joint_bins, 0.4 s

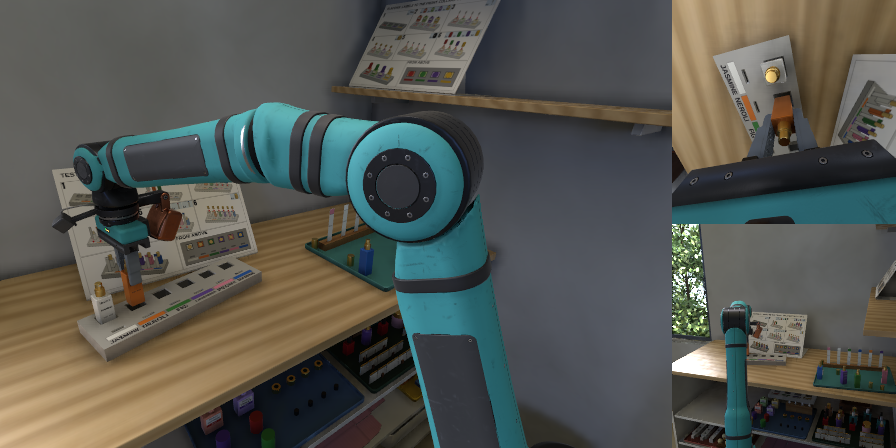R joints -42 15 88 0 77 99, 618 494 101, 0 0 -100, 84 54 0, 26. Camera -93 339 488, 86 -34 -38, -35 -94 5

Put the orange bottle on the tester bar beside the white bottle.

128 129 134 128 121 128 0
